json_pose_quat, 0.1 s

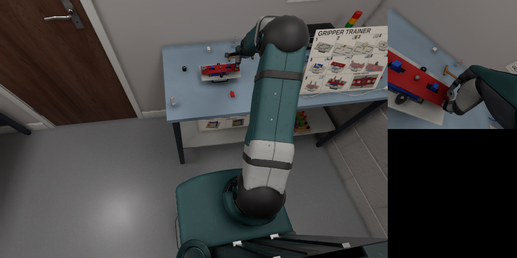R 718 -176 91, 3 -3 -100, 97 -25 4, 19, tips 15 23 124, 15 71 125, 6 44 74. Base. Camera 5 162 751, 48 -8 -87, -15 -99 0
{"arm": {"position": [0.718, -0.176, 0.091], "rotation": [0.024, 0.790, 0.613, 0.003], "gripper": 0.019, "thumb": [0.015, 0.023, 0.124], "index": [0.015, 0.071, 0.125], "middle": [0.006, 0.044, 0.074]}, "base": [0.000, 0.000, 0.000]}

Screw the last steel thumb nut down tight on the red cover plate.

{"arm": {"position": [0.707, -0.161, 0.091], "rotation": [0.016, 0.794, 0.607, 0.011], "thumb": [0.014, 0.024, 0.124], "index": [0.015, 0.070, 0.125], "middle": [0.006, 0.044, 0.075]}}
